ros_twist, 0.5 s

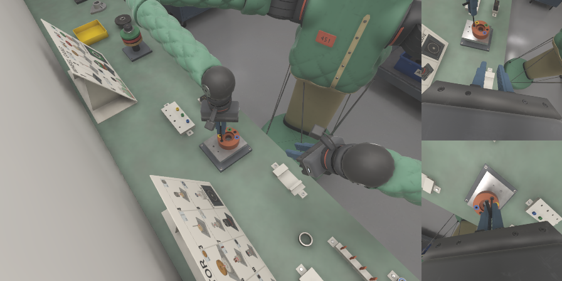R 621 -217 141, 3 2 -100, 43 -90 0, 4. L 622 20 208, -28 -65 -71, -91 40 0, 25. Base. Camera 1000 23 809, -42 -32 -85, -51 86 -7

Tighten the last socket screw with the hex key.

right_twist: {linear: {x: 0.000, y: -0.001, z: -0.016}, angular: {x: 0.00, y: 0.00, z: -0.72}}
right_gripper: {position: 0.000}
left_twist: {linear: {x: 0.000, y: 0.000, z: 0.000}, angular: {x: 0.00, y: 0.00, z: 0.00}}
left_gripper: {position: 0.025}
cmd_vel: {linear: {x: 0.000, y: 0.000}, angular: {z: 0.000}}
